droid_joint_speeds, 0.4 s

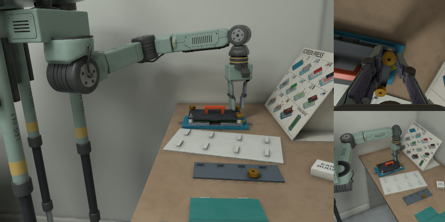R joints -86 97 84 90 83 95 60, 646 359 63, 0 0 -100, 90 43 0, 23. Torso joints 605. Base. Camera 762 -627 339, -36 89 -29, 93 36 -4

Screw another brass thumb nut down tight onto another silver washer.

[0.01, -0.02, -0.02, -0.01, 0.02, 0.02, 0.65, 0.90, 0.000, 0.000, 0.000, 0.000]
